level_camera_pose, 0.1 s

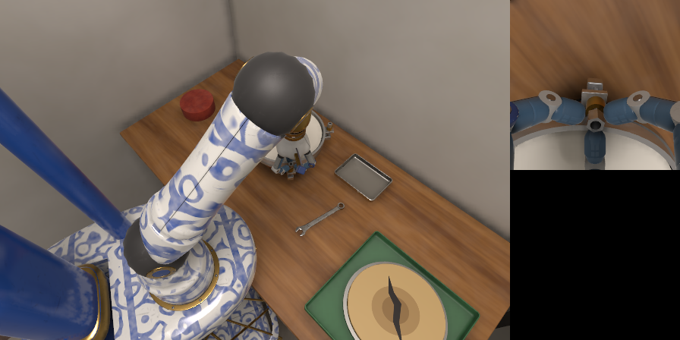R 49 747 503, -1 100 1, -93 -2 36, 19, tips 0 -18 132, 15 8 132, -15 9 132. Base. Camera 1642, -6 83 55, 100 7 0
R512687376499600501407498536019t500500500i500500500m500500500 B500500500

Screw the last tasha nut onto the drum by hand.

R512686376499600501401499486019i499500500m501500500
